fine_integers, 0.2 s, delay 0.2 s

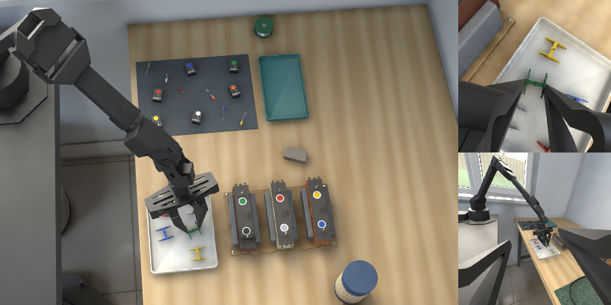R 231 -141 257, 40 91 -12, 86 -33 38, 66. L 456 115 16, 15 -43 -89, -95 -32 -1, 26. Camera 437 -325 1439, 8 39 -92, 99 -11 4
23099,-14051,25709,-14592,-14246,-16847,6600,45556,11473,1633,22939,-16429,5592,2563

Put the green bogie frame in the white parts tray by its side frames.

23111,-14052,25709,-14600,-14256,-16845,6600,45596,11579,1630,23007,-16370,5639,4063
